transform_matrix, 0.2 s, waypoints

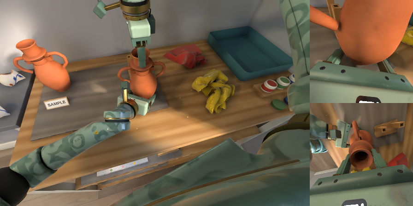R 497 -151 220, 0 1 -100, 97 -23 0, 57. L 490 -143 35, 61 -64 -47, -72 -69 0, 86. Base. Camera 158 -32 491, 49 -25 -84, -45 -89 0
right matrix: 0.229 0.974 0.004 0.497 0.973 -0.229 0.005 -0.151 0.006 0.002 -1.000 0.220; gripper: 0.057
left matrix: 0.321 -0.723 0.611 0.490 -0.339 -0.691 -0.639 -0.143 0.884 -0.002 -0.467 0.035; gripper: 0.086
base: 0.000 0.000 0.000

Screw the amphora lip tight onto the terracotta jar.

right matrix: 0.665 0.747 -0.001 0.497 0.747 -0.665 0.008 -0.152 0.005 -0.006 -1.000 0.218; gripper: 0.049
left matrix: 0.325 -0.723 0.609 0.490 -0.337 -0.690 -0.640 -0.142 0.884 0.003 -0.468 0.034; gripper: 0.076
